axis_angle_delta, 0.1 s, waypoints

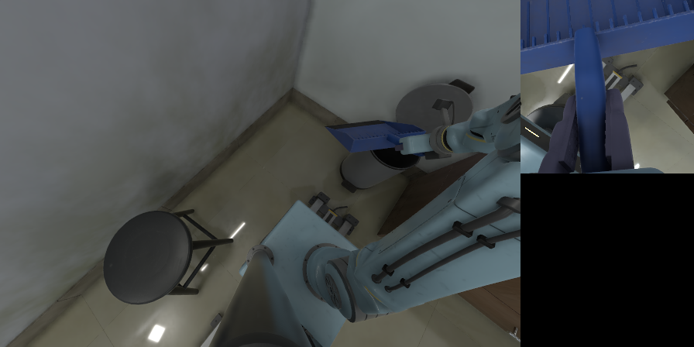R 469 71 647, 24 28 -93, 77 -64 1, 21. Camera -18 222 1096, 27 24 -93, 67 -74 0

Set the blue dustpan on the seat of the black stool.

position: -6.2 8.6 1.5; rotation: 0.47 -0.29 0.83 18.2; gripper: 0.0
